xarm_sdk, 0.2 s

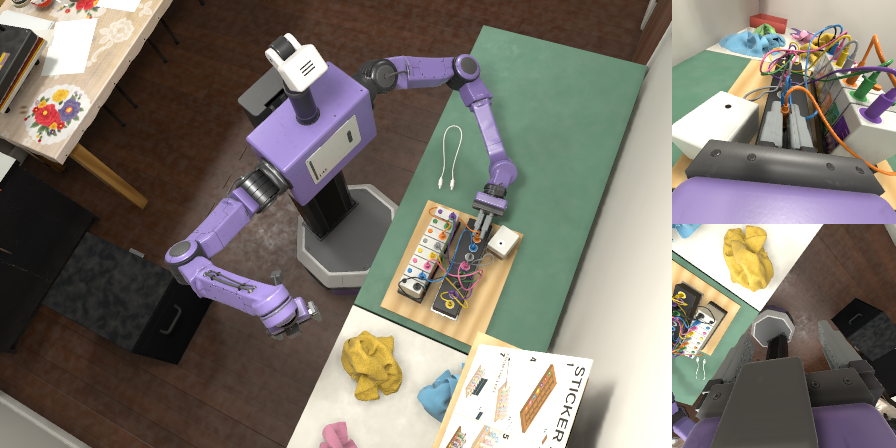R 440 -420 1208, 0 0 -100, -36 -93 0, 94. L 553 150 891, 33 -91 -24, -94 -34 -1, 12. Base. Camera 836 -377 2490, -37 15 -92, 70 70 -17
right.set_servo_cartesian([439.7, -419.5, 1208.1, -179.9, 0.0, -21.1])
right.set_gripper_position(850)
left.set_servo_cartesian([552.6, 149.8, 890.8, -178.6, -76.3, -71.4])
left.set_gripper_position(104)
base.move(0.0, 0.0, 0.0)

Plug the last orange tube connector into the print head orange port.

right.set_servo_cartesian([441.3, -419.0, 1208.0, -179.9, 0.0, -21.1])
left.set_servo_cartesian([552.6, 151.8, 891.6, -180.4, -76.2, -69.7])
left.set_gripper_position(3)
